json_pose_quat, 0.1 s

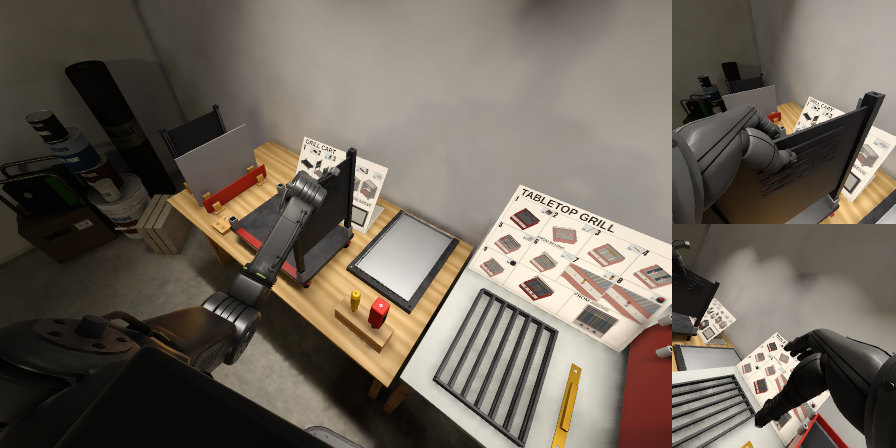R 402 -421 503, 39 35 -86, 82 29 49, 81, tips 13 -10 103, 18 89 104, 3 90 105, -11 90 102, -24 88 86. L 655 323 430, 61 -16 -78, -39 -91 -11, 0, tips 12 -31 104, 17 -42 105, 3 -41 104, -11 -38 102, -22 -39 91. Base. Head 24 49. Camera 127 32 960, 60 27 -75, 40 -91 0
{"right": {"position": [0.402, -0.421, 0.503], "rotation": [0.066, 0.536, 0.800, 0.261], "gripper": 0.081, "thumb": [0.013, -0.010, 0.103], "index": [0.018, 0.089, 0.104], "middle": [0.003, 0.090, 0.105], "ring": [-0.011, 0.090, 0.102], "little": [-0.024, 0.088, 0.086]}, "left": {"position": [0.655, 0.323, 0.430], "rotation": [0.015, 0.920, -0.206, 0.333], "gripper": 0.000, "thumb": [0.012, -0.031, 0.104], "index": [0.017, -0.042, 0.105], "middle": [0.003, -0.041, 0.104], "ring": [-0.011, -0.038, 0.102], "little": [-0.022, -0.039, 0.091]}, "base": [0.000, 0.000, 0.000], "head": [0.415, 0.851]}

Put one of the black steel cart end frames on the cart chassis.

{"right": {"position": [0.401, -0.421, 0.503]}, "left": {"position": [0.655, 0.321, 0.432], "rotation": [0.015, 0.919, -0.205, 0.337], "thumb": [0.018, -0.073, 0.076], "index": [0.015, -0.014, 0.087], "middle": [0.004, -0.032, 0.098], "ring": [-0.010, -0.034, 0.099]}, "head": [0.414, 0.851]}
